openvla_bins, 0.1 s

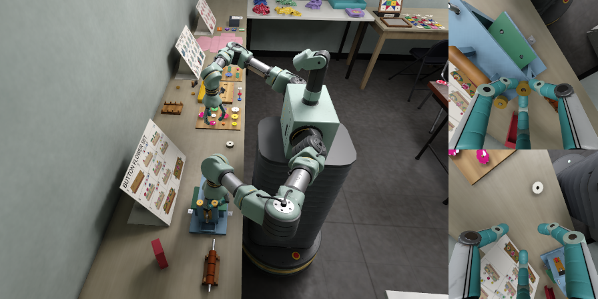R -59 -158 1331, -1 70 72, 44 65 -63, 57, tips 0 -37 147, 31 18 147, -32 19 147. L -39 212 1054, -4 65 76, 97 19 -12, 21, tips 0 19 146, 16 -8 147, -16 -9 146. Base. Camera 1056, 0 -71 -70

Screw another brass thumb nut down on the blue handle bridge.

128 128 128 128 128 128 104 128 128 128 128 128 128 128 128 128 128 128 128 129 127 129 10 128 129 128 130 126 129 126 127 129 128 128 128
